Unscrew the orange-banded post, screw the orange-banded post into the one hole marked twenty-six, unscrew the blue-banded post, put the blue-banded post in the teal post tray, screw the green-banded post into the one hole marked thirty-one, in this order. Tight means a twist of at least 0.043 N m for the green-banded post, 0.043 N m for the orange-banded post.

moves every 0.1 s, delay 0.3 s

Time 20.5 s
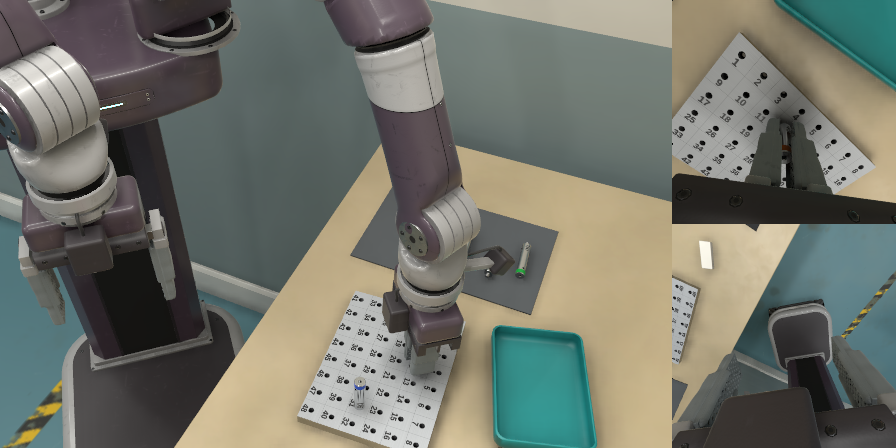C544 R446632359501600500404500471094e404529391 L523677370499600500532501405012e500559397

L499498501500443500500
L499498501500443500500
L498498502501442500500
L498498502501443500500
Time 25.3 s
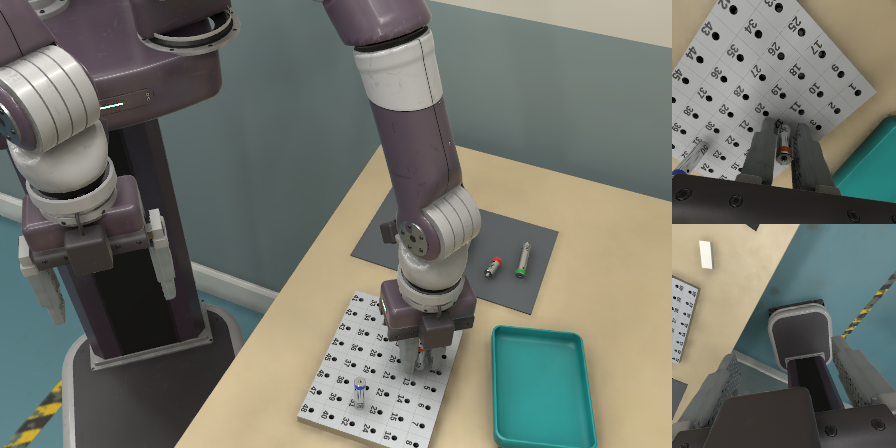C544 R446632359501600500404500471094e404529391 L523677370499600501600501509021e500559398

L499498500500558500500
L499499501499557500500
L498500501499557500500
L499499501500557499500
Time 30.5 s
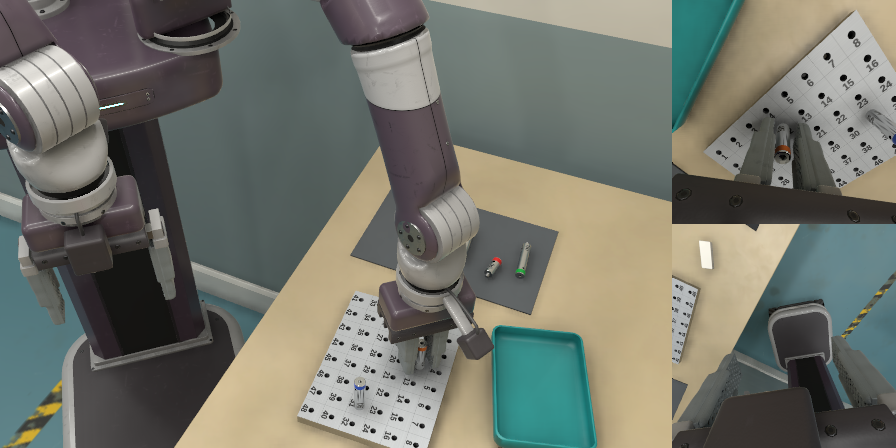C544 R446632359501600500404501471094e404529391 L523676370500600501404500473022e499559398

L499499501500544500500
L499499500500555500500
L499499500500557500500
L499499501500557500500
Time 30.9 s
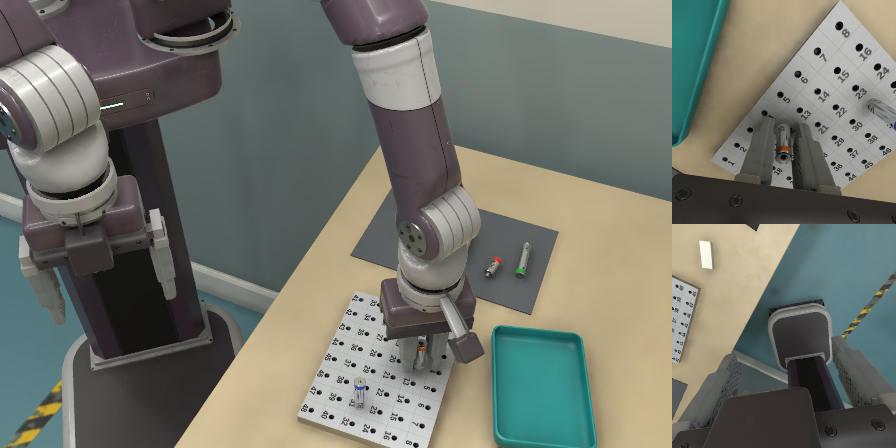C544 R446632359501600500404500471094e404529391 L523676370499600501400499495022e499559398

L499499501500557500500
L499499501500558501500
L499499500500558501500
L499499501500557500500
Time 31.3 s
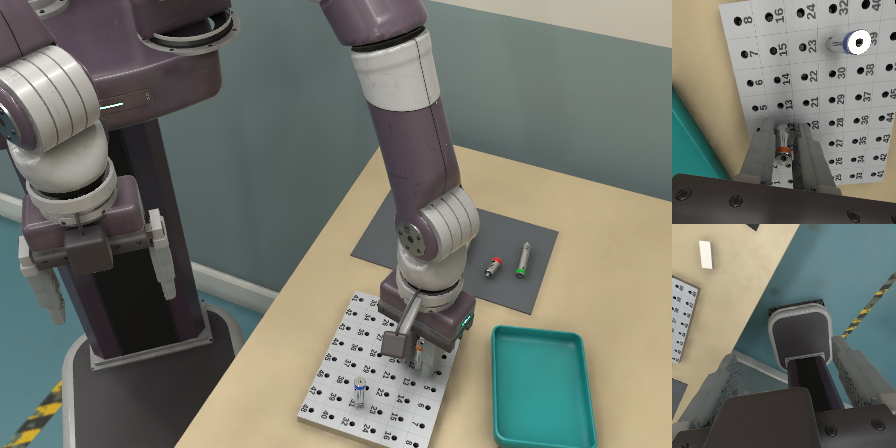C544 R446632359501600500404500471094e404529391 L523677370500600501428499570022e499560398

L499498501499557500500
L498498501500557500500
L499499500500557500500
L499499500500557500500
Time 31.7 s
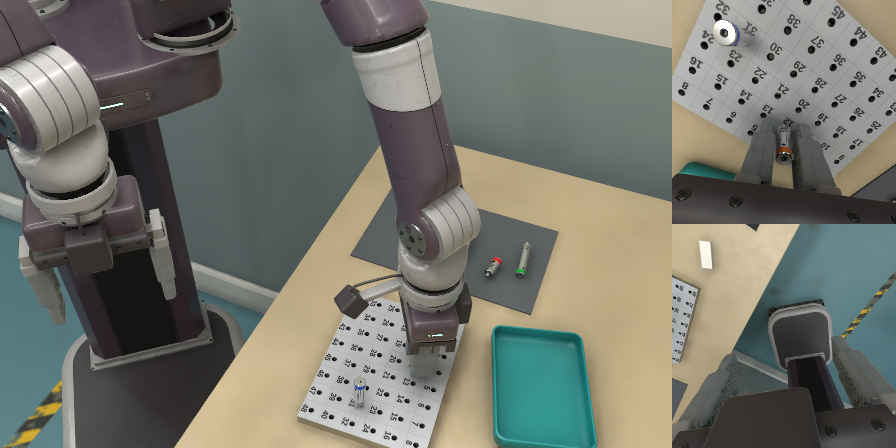C544 R446632359501600500404500471094e404529391 L523677370500600501503499600022e499560398

L499499501500557500500
L499499501500557500500
L499499501500557500500
L499499500500557500500
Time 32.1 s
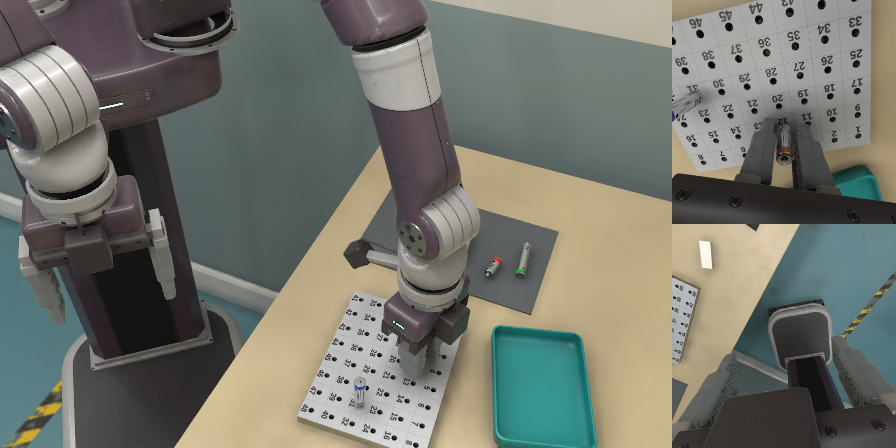C544 R446632359501600500404500471094e404529391 L523677370499600501576500565022e499560398

L499499500500557500500
L499499501500558500500
L499499501500557500500
L499499501500557500500
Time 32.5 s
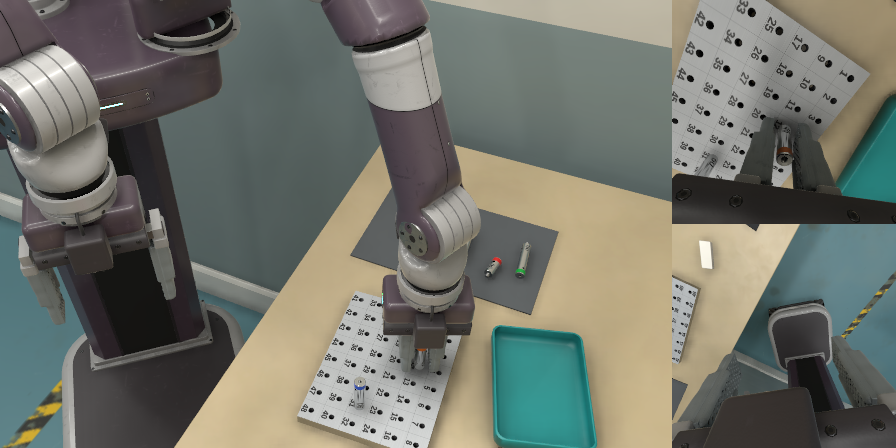C544 R446632359501600500404500471094e404529391 L523677370499600501599501488022e499560398

L499498500499557500500
L499498500499557500500
L499499501500557499500
L499499501500557499500
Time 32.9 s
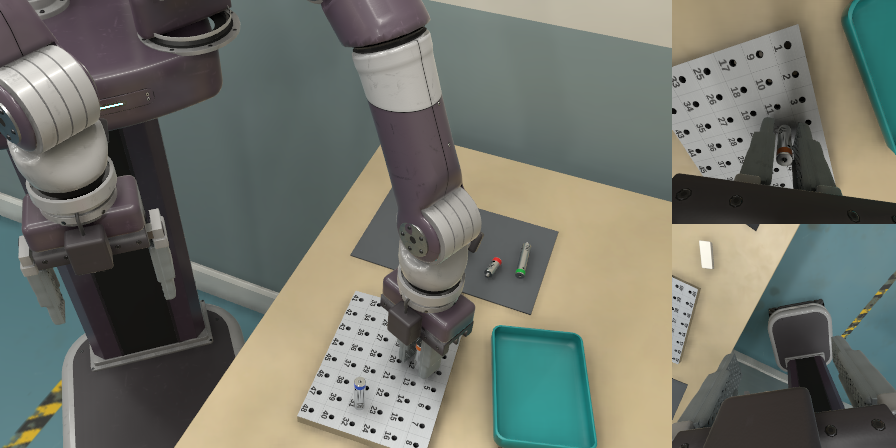C544 R446632359501600500404500471094e404529391 L523677370499600501558501419022e499560398

L499499501500554500500
L499499501500535500500
hold
hold
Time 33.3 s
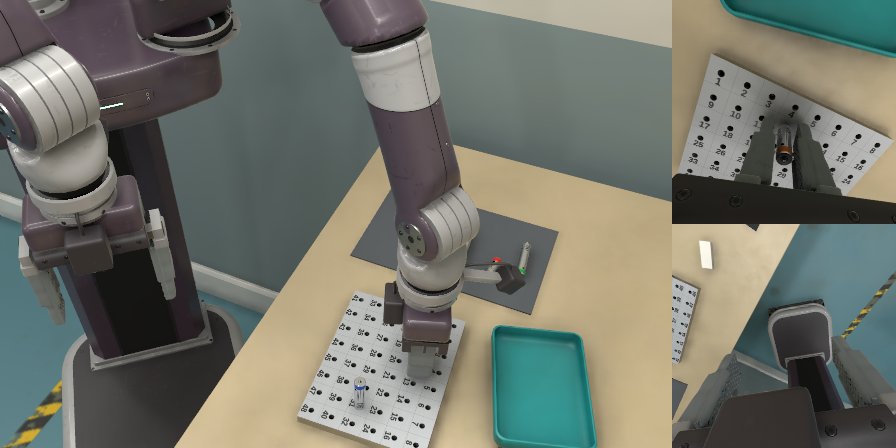C544 R446632359501600500404500471094e404529391 L523677370500600501480501402022e499560398

L499499500500500500478
hold
hold
hold
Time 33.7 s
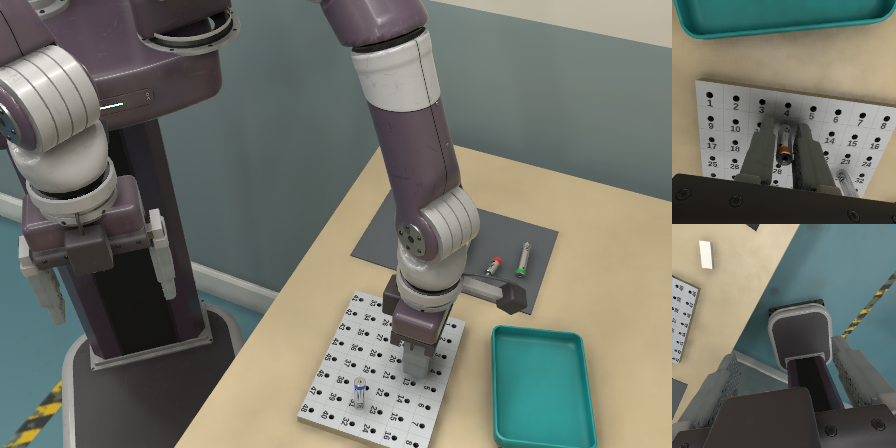C544 R446632359501600500404500471094e404529391 L523677370500600501460501408022e499560398

L499498501500496500500
L499498501500477500500
L499498501500456500500
L499498501500445500500
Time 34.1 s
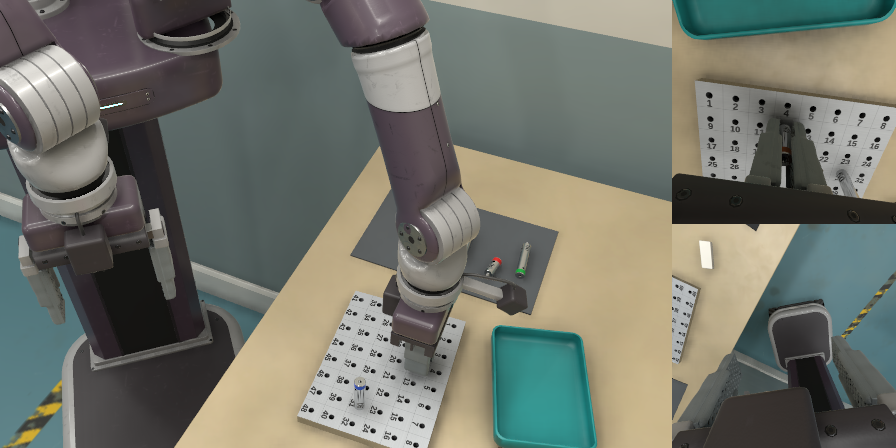C544 R446632359501600500404500471094e404529391 L523677370500600501460501408011e499560398

L499498501500443500500
L499498501500442500500
L499498501500442500500
L499498501500443500500
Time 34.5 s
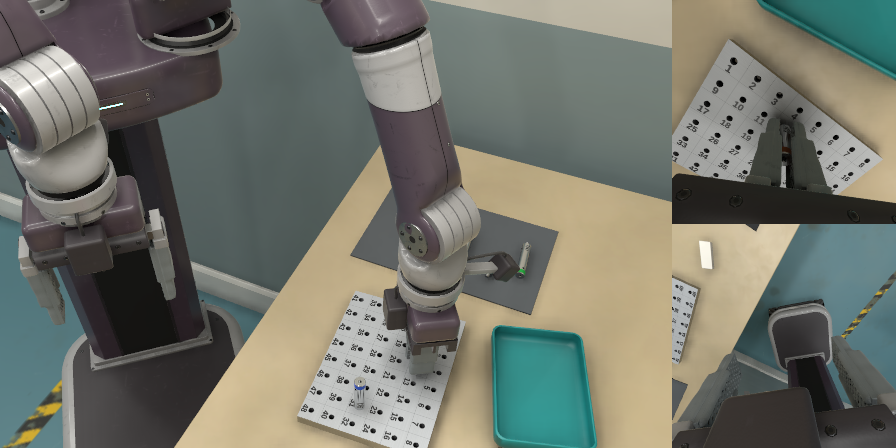C544 R446632359501600500404501471094e404529391 L523677370499600501521501402011e499560398

L498498501500443500500
L498498501500443500500
L498498501500443500500
L498498501500443500500
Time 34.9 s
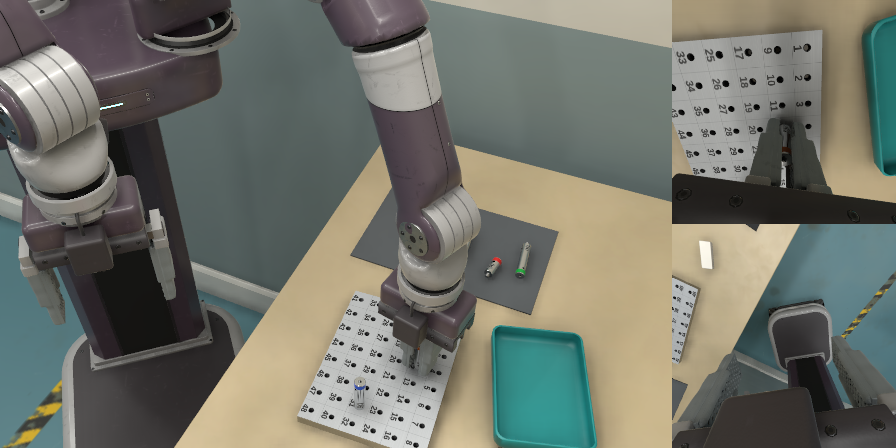C544 R446632359501600500404500471094e404529391 L523677370499600500586501450011e499560398

L498498501500443500500
L498498501500443500500
L498498501500442500500
L498498501500442500500
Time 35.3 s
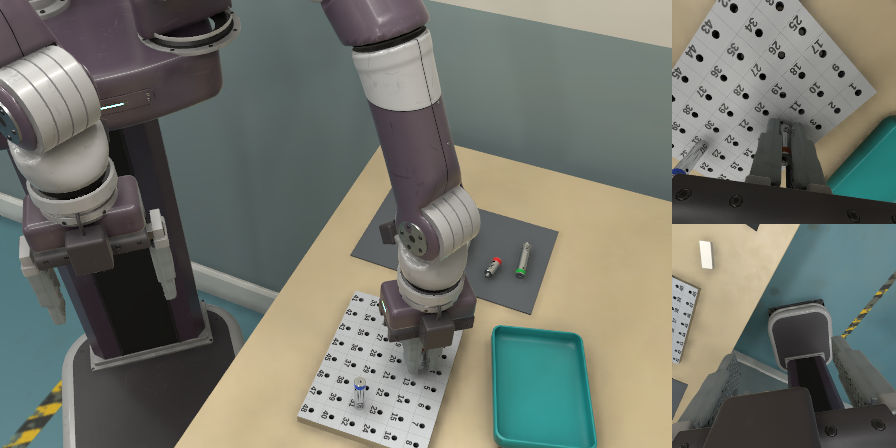C544 R446632359501600500404500471094e404529391 L523677370500600500595500530011e499560398

L498498501500443500500
L498498501500443500500
L498498501500443500500
L498498501500443500500
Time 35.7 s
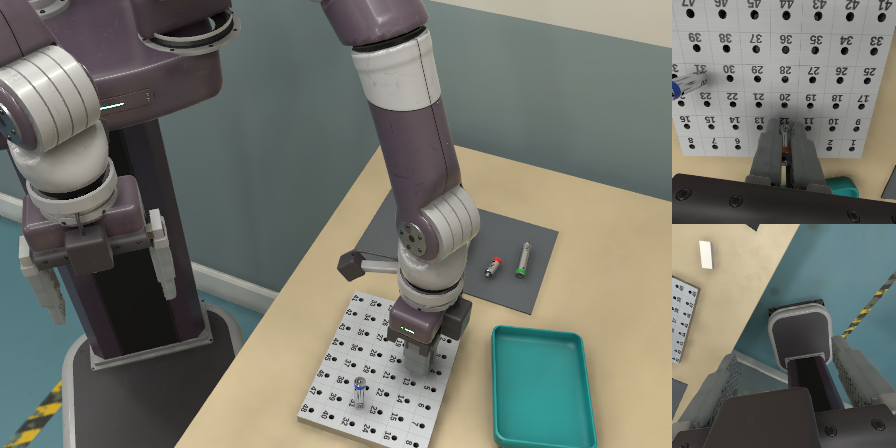C544 R446632359501600500404500471094e404529391 L523677370500600500542500591011e499560398

L498498501500443500500
L498498501500443500500
L498498501500443500500
L498498501500443500500
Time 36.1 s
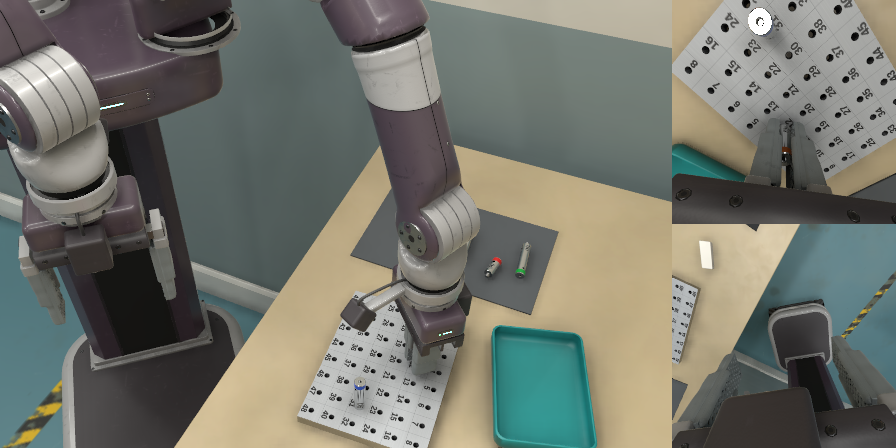C544 R446632359501600500404500471094e404529391 L523677370500600501462499592011e499560398

L498498501500443500500
L498498501500443500500
L498498500500446500500
L498498500500465500500
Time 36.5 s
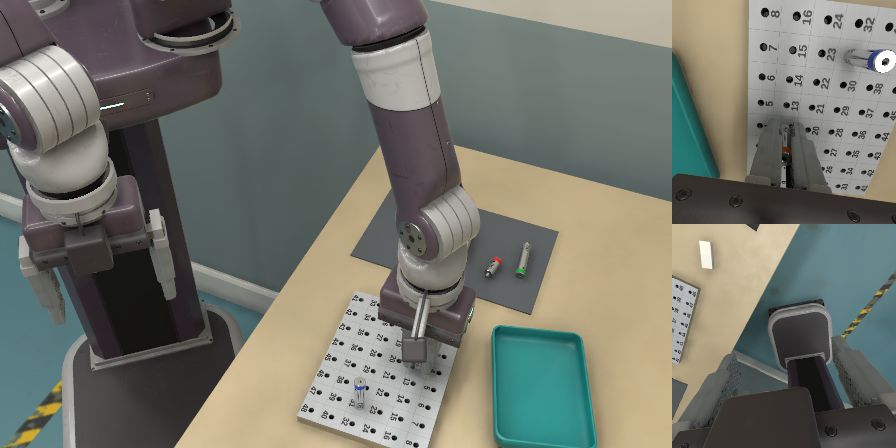C544 R446632359501600500404500471094e404529391 L523677370500600501406499534011e499560398

hold
hold
hold
L498498501500500500510
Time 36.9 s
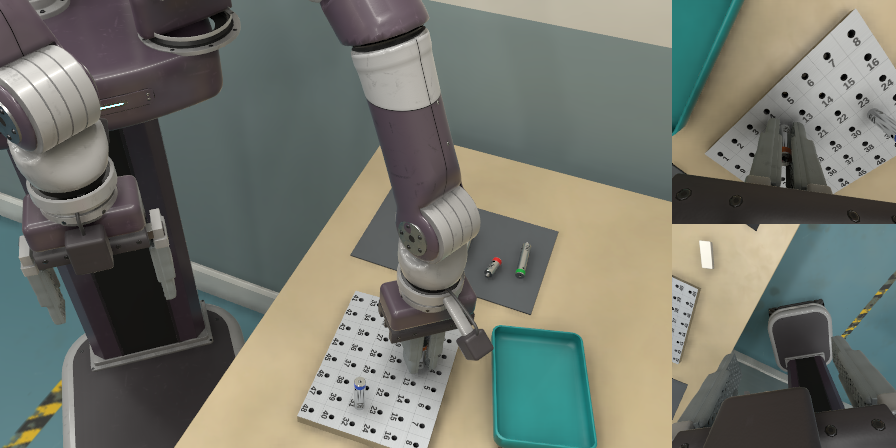C544 R446632359501600500404500471094e404529391 L523677370500600501404500473011e499560398

hold
hold
hold
L500499500500513500500
L500499500500535500500
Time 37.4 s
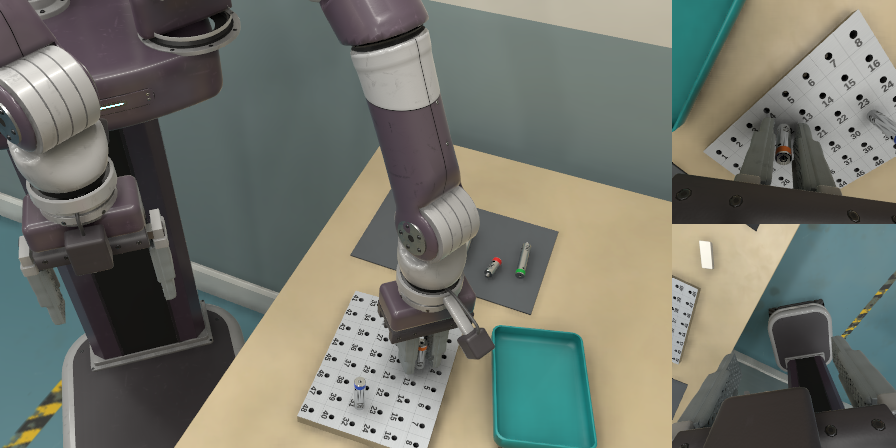C544 R446632359501600500404500471094e404529391 L523677370500600501404500473021e499560398

L499499500500551500500
L499499500500557500500
L499499501500557500500
L499499501500557500500
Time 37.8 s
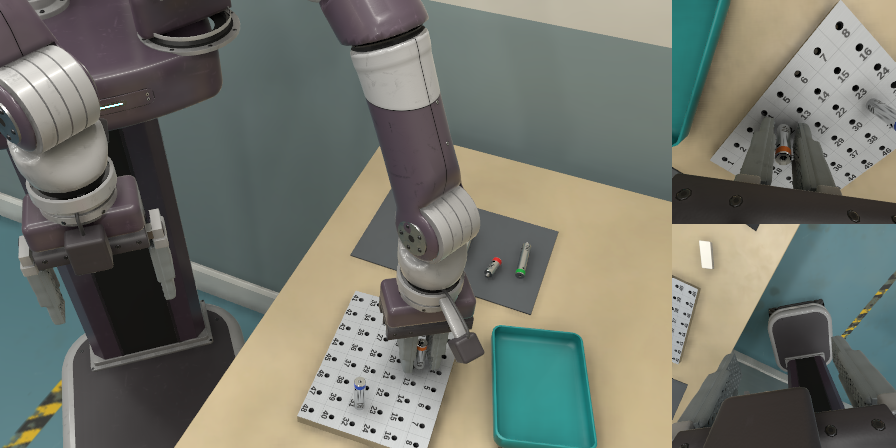C544 R446632359501600500404500471094e404529391 L523677370499600501400500495021e499560398

L499499501500557501500
L499498500500558501500
L499499500500558500500
L499499501499557500500
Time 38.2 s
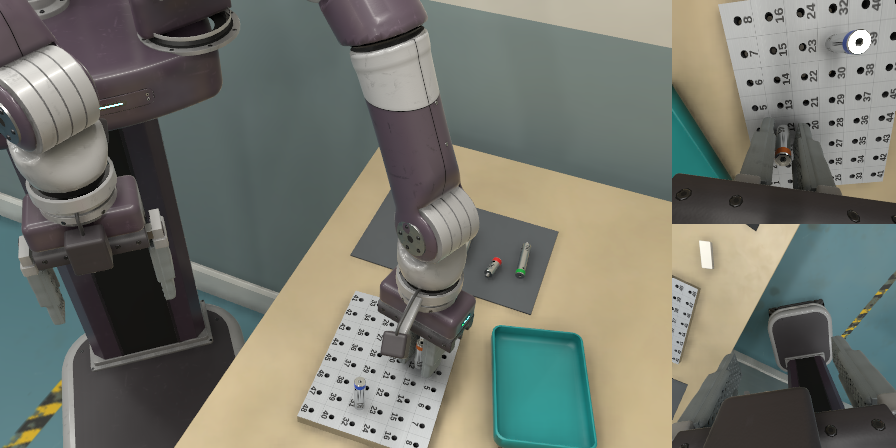C544 R446632359501600500404500471094e404529391 L523677370500600501428499570021e499560398

L499499501500557500500
L499498501500557500500
L498499500500557500500
L499499501500557500500
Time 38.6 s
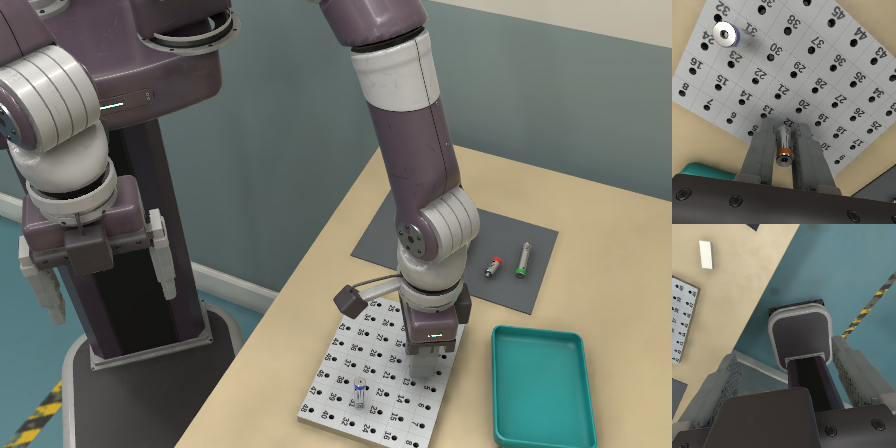C544 R446632359501600500404500471094e404529391 L523677370499600501503499600021e499560398

L499499501500557500500
L499499501500557500500
L499499500500557500500
L499499500500557500500
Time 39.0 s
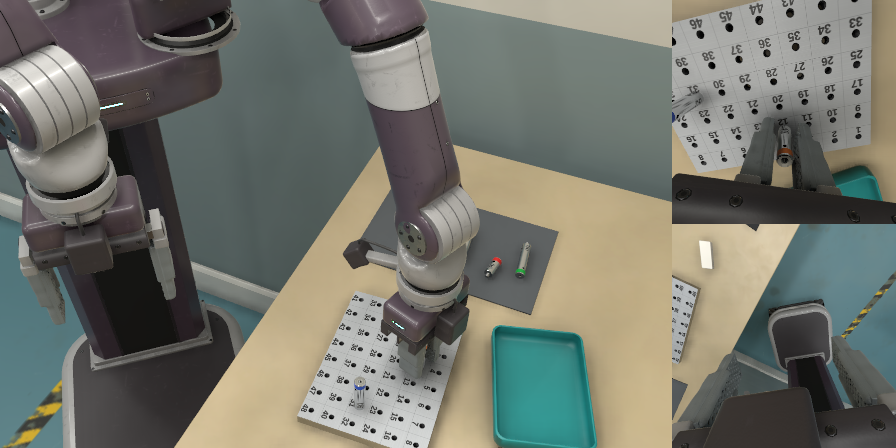C544 R446632359501600500404500471094e404529391 L523677370499600501576500565021e499560398

L499499501500557500500
L499499501500558500500
L499498501500557500500
L499498500500557500500
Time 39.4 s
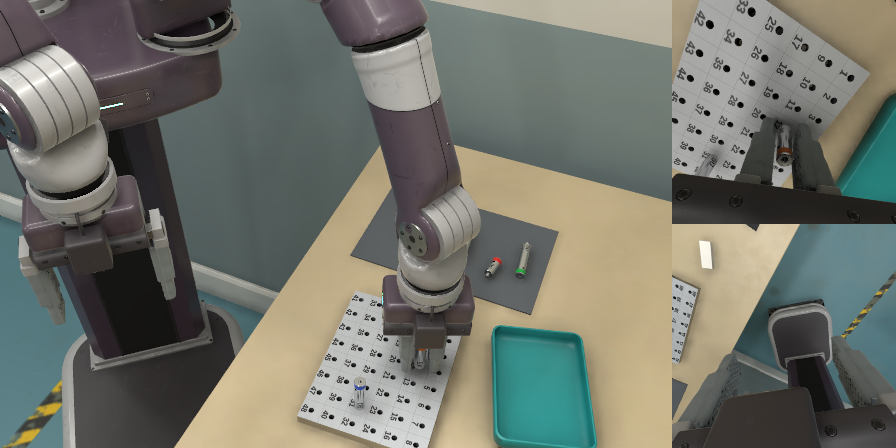C544 R446632359501600500404500471094e404529391 L523677370499600501599501488021e499560398

L499499500499557500500
L499499500499557500500
L499499501500557500500
L499499501500557499500
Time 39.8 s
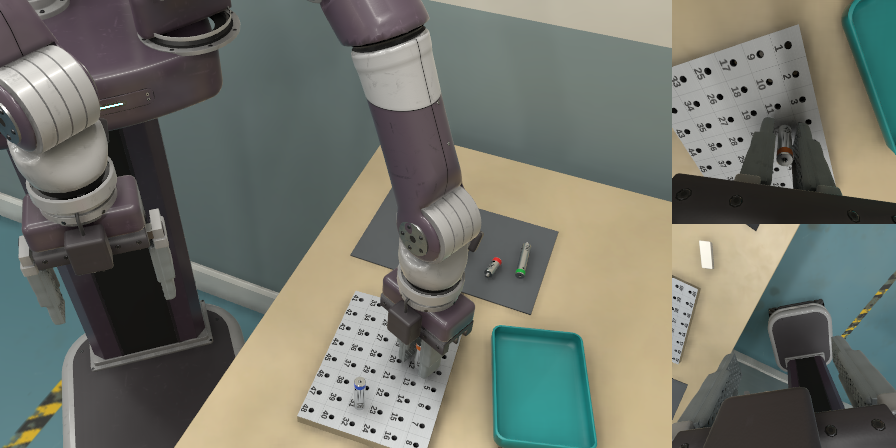C544 R446632359501600500404500471094e404529391 L523677370499600501558502419021e499560398

L499499501500545500500
L499499501500523500500
hold
hold
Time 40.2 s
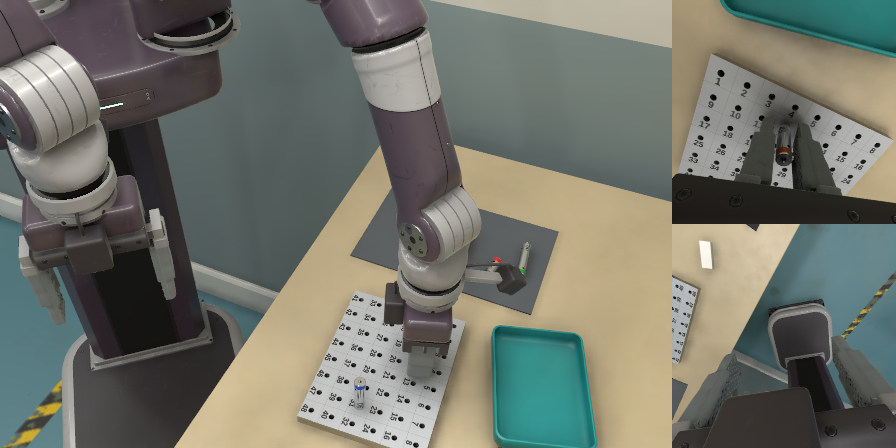C544 R446632359501600500404500471094e404529391 L523677370499600501479501402021e499560398

L499498500499500500478
hold
hold
hold
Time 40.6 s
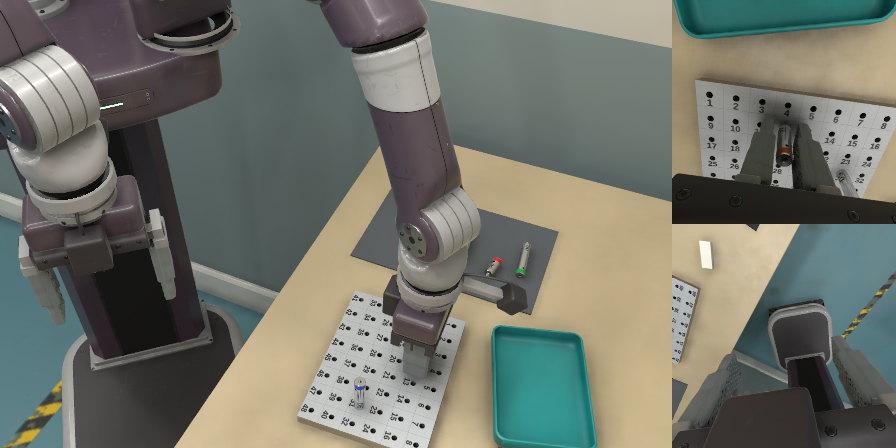C544 R446632359501600500404500471094e404529391 L523677370499600501460501408021e499560398

L499498501500487500500
L499498501500465500500
L499498501500449500500
L499498501500444500500
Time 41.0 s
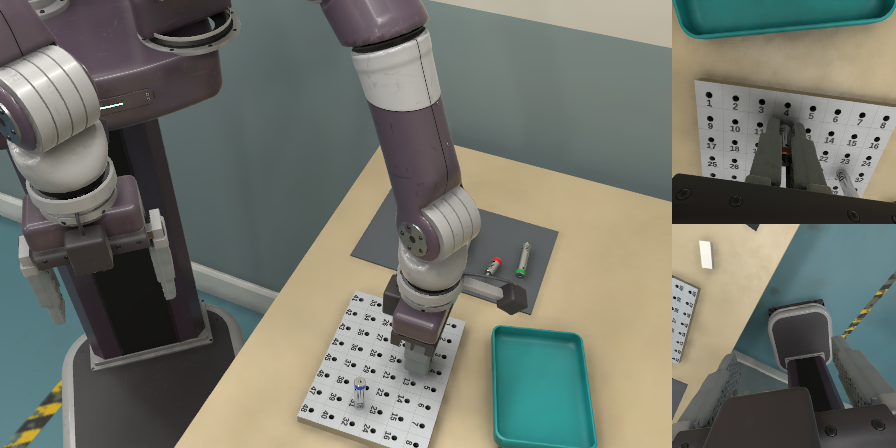C544 R446632359501600500404500471094e404529391 L523677370499600501461500408011e499560398

L499498501500443500500
L499498501501443500500
L499498501501443500500
L499498501500443499500
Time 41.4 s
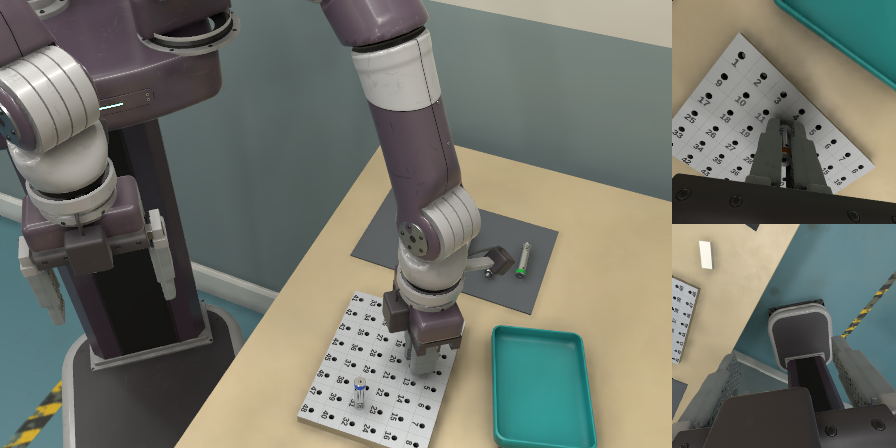C544 R446632359501600500404501471094e404529391 L523677370499600500531501405011e499560398

L499498501500443500500
L499498501501443500500
L498498501501443500500
L498498501500442500500
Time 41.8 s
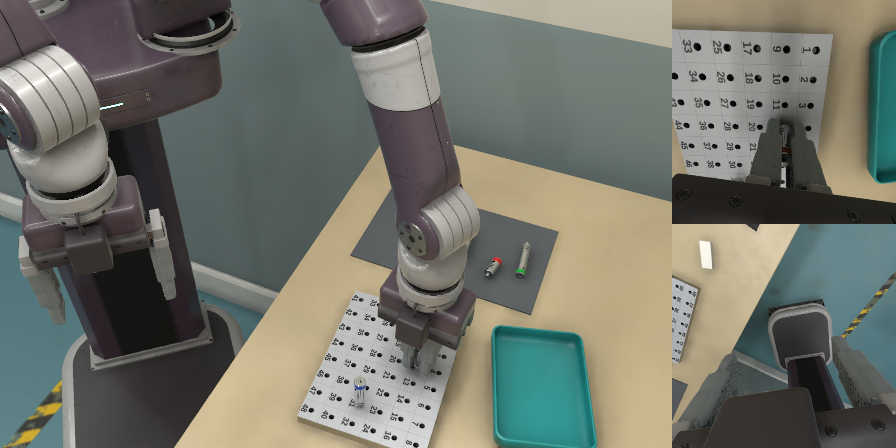C544 R446632359501600500404500471094e404529391 L523677370499600500591501459011e499560398

L498498501500442500500
L498498501500443500500
L498498501500443500500
L498498501500443500500
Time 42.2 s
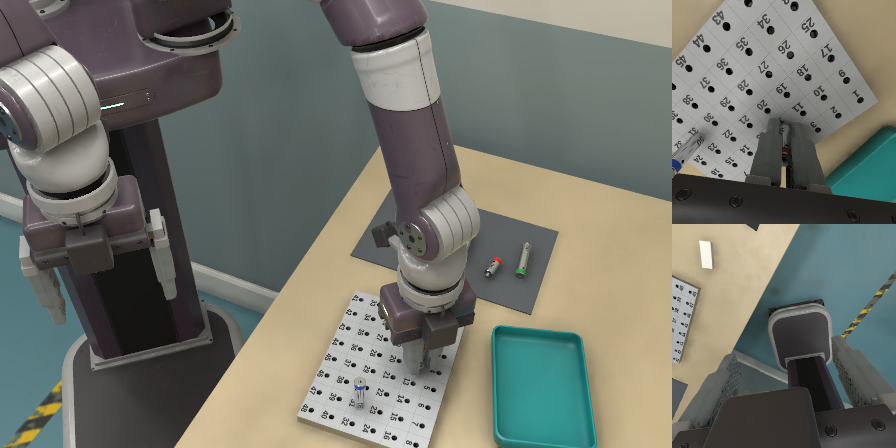C544 R446632359501600500404500471094e404529391 L523677370500600500592500540011e499560398

L498498501500443500500
L498498501500443500500
L498498501500443500500
L498498501500443500500
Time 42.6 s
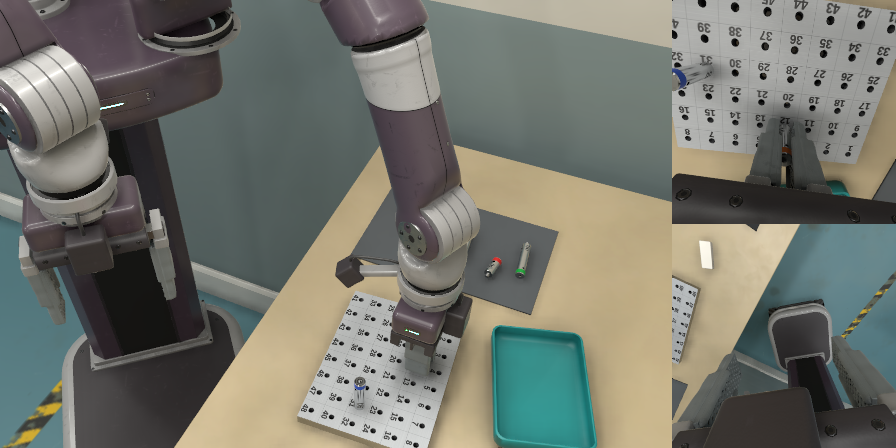C544 R446632359501600500404500471094e404529391 L523677370500600500533500595011e499560398

L498498501500443500500
L498498501500443500500
L498497501500443500500
L498497500500443500500
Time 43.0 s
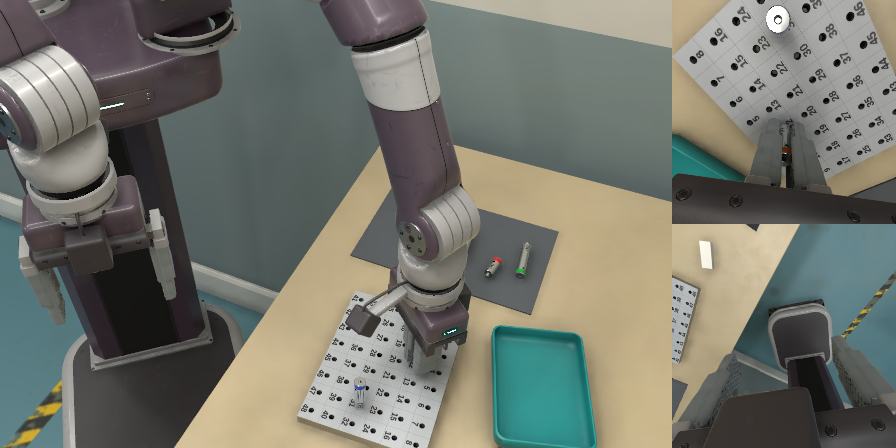C544 R446632359501600500404500471094e404529391 L523677370500600501452499588011e499560398

L498497500500442500500
L498497500500443500500
L499496500500455500500
L499496501500477499500
